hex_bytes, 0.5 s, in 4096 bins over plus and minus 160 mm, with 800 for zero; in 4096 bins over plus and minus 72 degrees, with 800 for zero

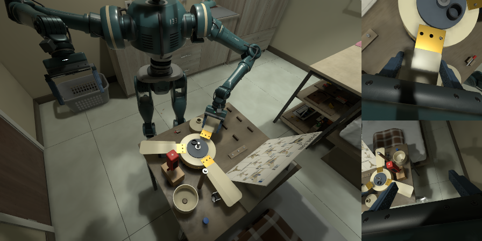R -303 369 404, 35 74 -58, -85 -1 -52, 110. L 195 737 563, -20 89 -42, -90 0 43, 75. Base. Camera 1607, 3 77 64, 100 -4 0

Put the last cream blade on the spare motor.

8008008008008008000007F68398397E780283468F800800800
